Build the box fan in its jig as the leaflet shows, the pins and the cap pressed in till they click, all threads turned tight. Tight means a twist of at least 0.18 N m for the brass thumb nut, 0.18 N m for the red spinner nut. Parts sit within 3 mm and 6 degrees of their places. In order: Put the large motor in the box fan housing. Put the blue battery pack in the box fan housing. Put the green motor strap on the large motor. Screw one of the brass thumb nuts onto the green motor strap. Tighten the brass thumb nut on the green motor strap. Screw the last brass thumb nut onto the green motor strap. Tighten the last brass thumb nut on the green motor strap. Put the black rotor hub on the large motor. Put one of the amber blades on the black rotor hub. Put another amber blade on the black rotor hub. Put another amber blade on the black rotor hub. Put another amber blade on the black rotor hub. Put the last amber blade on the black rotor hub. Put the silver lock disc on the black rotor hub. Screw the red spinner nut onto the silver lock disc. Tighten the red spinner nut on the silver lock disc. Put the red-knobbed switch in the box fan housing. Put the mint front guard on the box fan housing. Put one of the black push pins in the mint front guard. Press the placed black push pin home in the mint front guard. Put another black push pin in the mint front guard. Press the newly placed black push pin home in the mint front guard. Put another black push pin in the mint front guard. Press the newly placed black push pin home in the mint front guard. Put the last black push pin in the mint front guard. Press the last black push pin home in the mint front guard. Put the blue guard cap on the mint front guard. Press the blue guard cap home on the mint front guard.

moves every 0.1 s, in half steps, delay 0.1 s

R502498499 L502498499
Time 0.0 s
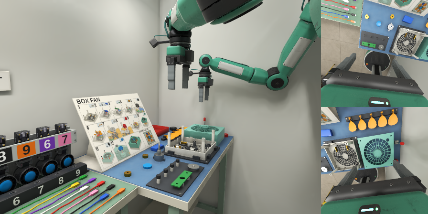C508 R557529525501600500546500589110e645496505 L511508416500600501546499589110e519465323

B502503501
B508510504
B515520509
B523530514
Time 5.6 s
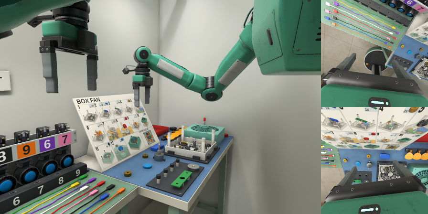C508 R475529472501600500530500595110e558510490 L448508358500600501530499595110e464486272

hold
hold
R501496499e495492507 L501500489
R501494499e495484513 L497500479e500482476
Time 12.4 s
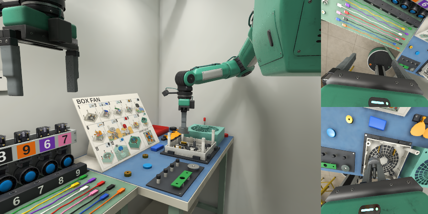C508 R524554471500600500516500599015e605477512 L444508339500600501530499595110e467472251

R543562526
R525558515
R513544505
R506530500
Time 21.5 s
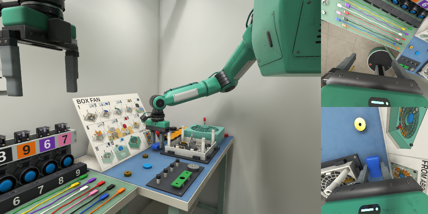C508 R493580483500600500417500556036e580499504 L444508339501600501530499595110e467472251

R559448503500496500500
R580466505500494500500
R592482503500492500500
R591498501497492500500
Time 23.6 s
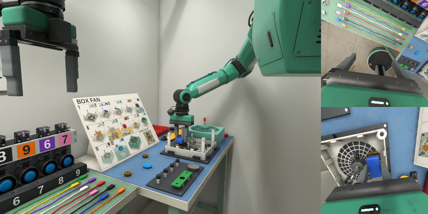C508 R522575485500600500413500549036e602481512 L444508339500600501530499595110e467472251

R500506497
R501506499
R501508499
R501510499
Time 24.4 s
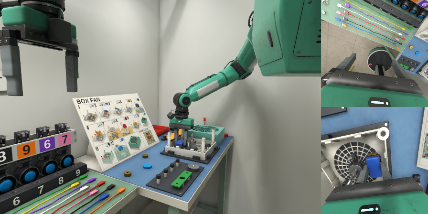C508 R521579485500600500413500549036e601483511 L444508339500600501530499595110e467472251

hold
R501502499
R501498499500500500510
R501498499500500500507
hold
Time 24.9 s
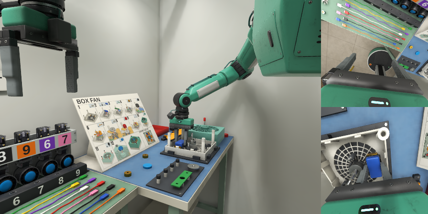C508 R521579485500600500413500549037e601483511 L444508339501600501530499595110e467472251

hold
R503494497
R501478499
R503466500
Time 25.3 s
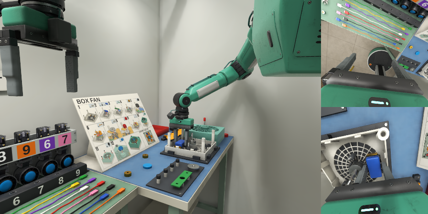C508 R521578485500600500413500549043e601483511 L444508339500600501530499595110e467472251

R501472501
hold
hold
R501498499500500500460
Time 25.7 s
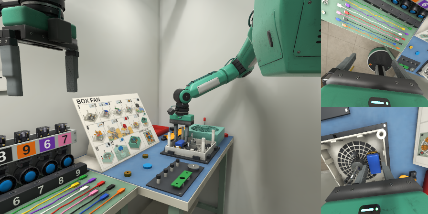C508 R521574485500600500413500549043e602481512 L444508339500600501530499595110e467472251

R501498499500500500460
R503498497500500500469
hold
hold
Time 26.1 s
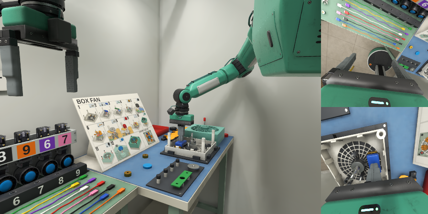C508 R521574485500600500413500549000e602481512 L444508339500600501530499595110e467472251

R501504499
R500510500
R501516499
R500520497
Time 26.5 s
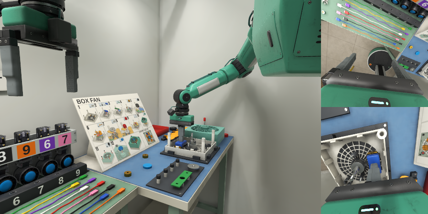C508 R522575485500600500413500549000e602481512 L444508339500600501530499595110e467472251

R501530499
R501534499
R501530499
hold
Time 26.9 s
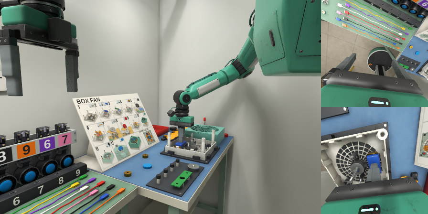C508 R521576485500600500413500549000e601482511 L444508339500600501530499595110e467472251

hold
R501512499
R503496500
R501486499 L501496501
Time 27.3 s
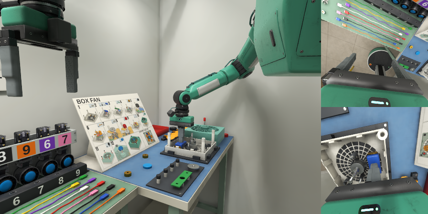C508 R521576485500600500413500549000e601482511 L444508339500600501530499595110e467473251

R501474499
R503462489
R501458480500500500540
R498466462500500500540
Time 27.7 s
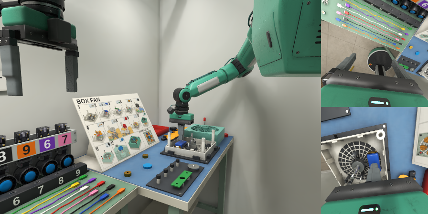C508 R521572484500600500413500549000e602480512 L444508339500600500530499595110e467472251

R496476442500500500534
R493488418
R492494402
R492498388
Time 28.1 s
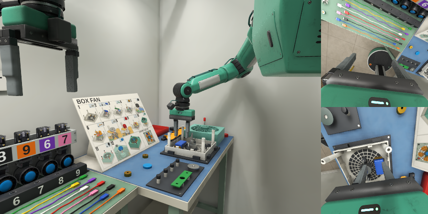C508 R520566473500600500413500549044e600483511 L444508339500600500530499595110e467472251

R493498382
R491498381
R490498382
R491500384
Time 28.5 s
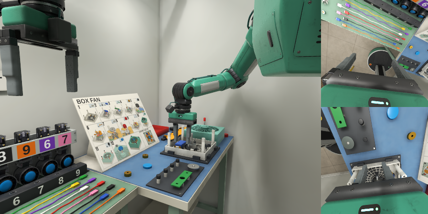C508 R518566450500600500413500549044e591497505 L444508339500600500530499595110e467472251

R491502384
R491512384503500500500
R490522385
R492534393
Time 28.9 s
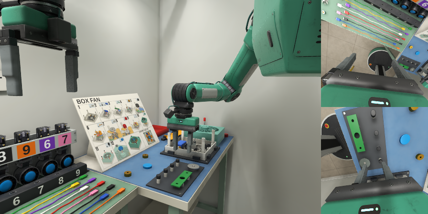C508 R516567426500600501413500550044e579513493 L444508339500600500530499595110e467472251

R494540408
R496536430
R498524453
R501512475
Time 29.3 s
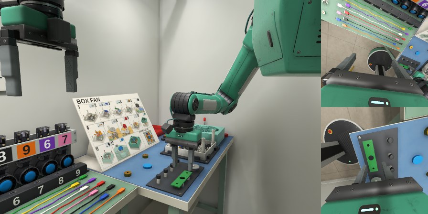C508 R514575406500600501413500550044e571525479 L444508339500600501530499595110e467472251

R501506489
hold
hold
hold
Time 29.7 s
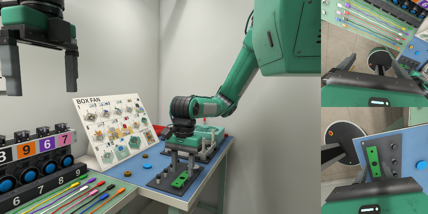C508 R514577403500600501413500550044e570527476 L444508339500600501530499595110e467472251

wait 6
R503508500
R501516499
R501520499
R500518500
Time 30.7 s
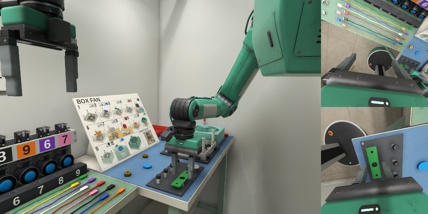C508 R514579403500600501413500550044e570527476 L444508339500600501530499595110e467472251

R501512501
hold
R503500500
R503500500500500500460
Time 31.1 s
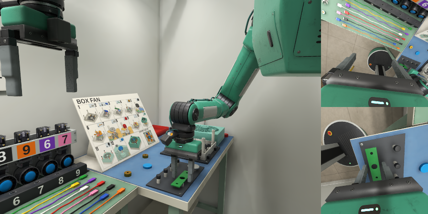C508 R514581403500600501413500550044e571527475 L444508339500600501530499595110e467472251

R503498500500500500460
R503498500500500500466
hold
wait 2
R501488501
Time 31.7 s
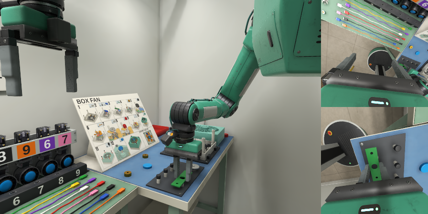C508 R514581403500600501413500550029e571527475 L444508339501600501530499595110e467472251

R501474504
R505452514e493482522
R510434532
R517424557
